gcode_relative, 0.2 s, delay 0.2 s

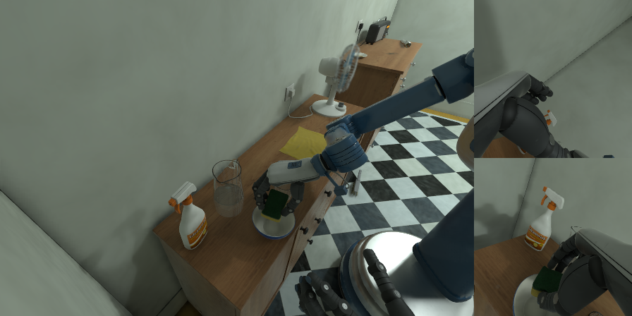R 799 -37 153, 22 9 -97, 90 -39 17, 53, tips 22 27 177, 30 101 178, 6 102 178, -18 97 173, -39 99 155. L 733 232 299, 27 -95 17, -93 -30 -23, 136, tips 21 15 175, 30 -148 177, 6 -149 178, -18 -150 173, -40 -147 146. Camera 951 401 761, -7 -75 -66, -99 11 -2

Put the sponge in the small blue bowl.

T1 G91 G1 X0.0 Y0.0 Z0.0 A0.0 B0.0 C0.0 S49.6
